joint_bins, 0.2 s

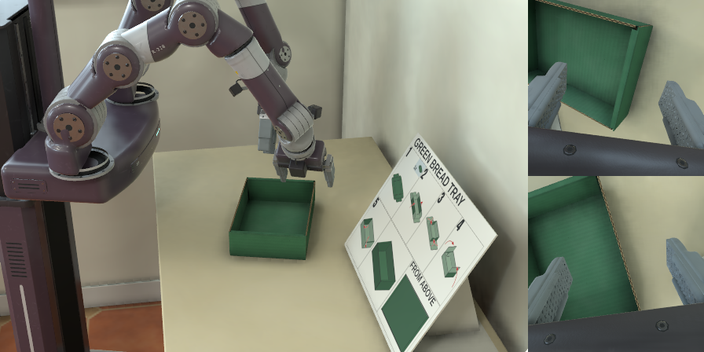R joints -5 41 8 97 57 40 56, 506 -28 151, 9 56 -83, 99 -14 1, 93. L joints 11 26 22 109 46 41 -52, 395 149 133, -3 -49 -87, 0 87 -49, 91. Torso joints 720. Base. Camera 635 -1638 980, -12 88 -46, 99 13 -1

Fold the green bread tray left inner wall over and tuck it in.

136 121 131 136 135 128 118 253 147 125 130 127 134 143 107 254 128 128 128 128
